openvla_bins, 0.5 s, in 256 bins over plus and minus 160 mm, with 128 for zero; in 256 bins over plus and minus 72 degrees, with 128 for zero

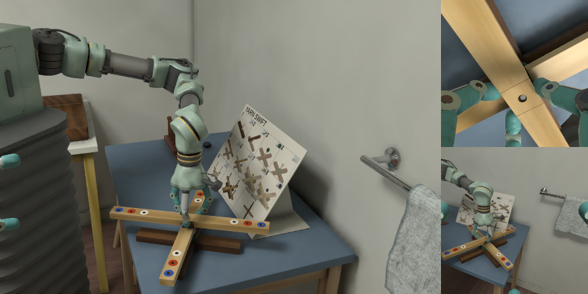R -330 43 633, 79 -17 59, 53 67 -51, 142, tips 0 -82 147, 71 41 147, -71 41 147. L -81 178 1087, -3 93 36, -15 35 -92, 36, tips 0 31 147, 19 -13 145, -20 -13 145. Base. Camera 1477, 2 -91 -42

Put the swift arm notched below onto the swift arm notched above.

128 128 128 128 128 128 255 128 128 128 128 128 128 128 128 128 128 131 129 128 128 128 37 128 128 128 129 128 128 128 128 128 128 128 128
